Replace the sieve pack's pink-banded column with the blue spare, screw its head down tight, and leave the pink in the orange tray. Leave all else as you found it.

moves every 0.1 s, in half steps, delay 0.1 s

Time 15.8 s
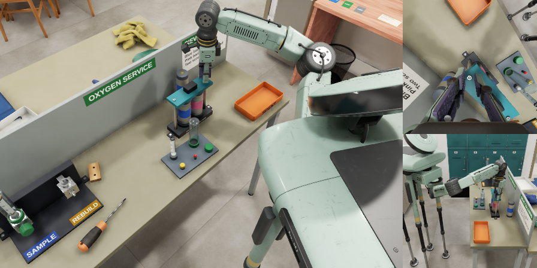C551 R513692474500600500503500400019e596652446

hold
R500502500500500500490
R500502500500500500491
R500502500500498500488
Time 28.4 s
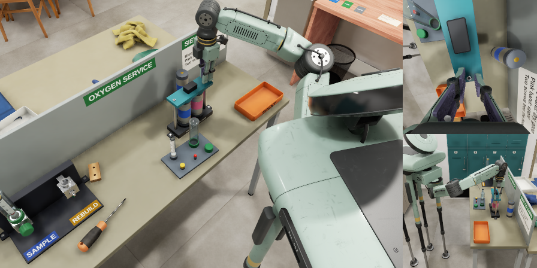C551 R513692475500600500463500593019e596654447

R501500499500616500500e500502500
R503500500500618500500e501504501
R500500500500620500500e499508504
R500498500500618500500
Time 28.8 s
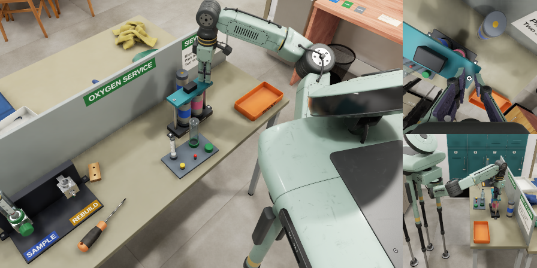C551 R513692475500600500545500589019e596654447

R500500497500616500500e499502501
R501500499500616500500
R500502500500618500500e499506504
R500500500500618500500e500504503
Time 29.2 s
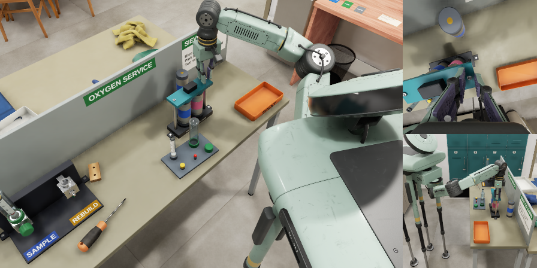C551 R513692475500600500596500529019e596653447

R500500497500620500500
R500500500500620500500e501498499
R500500500500618500500
R499504499499618501500e500508503
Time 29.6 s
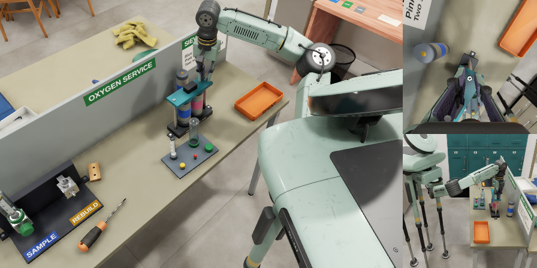C551 R513692475500600500585500447019e596653446

R499502499500616500500
R499502499500612500500
R500502500500590500500
R501502501500560500500
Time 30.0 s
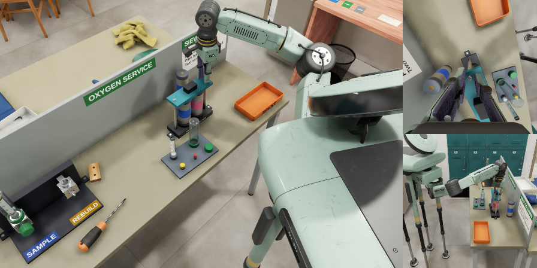C551 R513692474500600500521500402019e596651445

R500502500500530500500
hold
hold
R500502500500500500488
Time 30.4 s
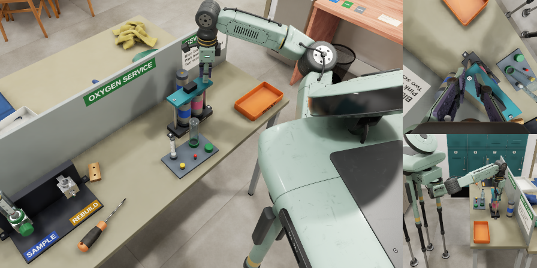C551 R513692474500600500502500400019e596650444

hold
hold
R500502500500498500500
hold
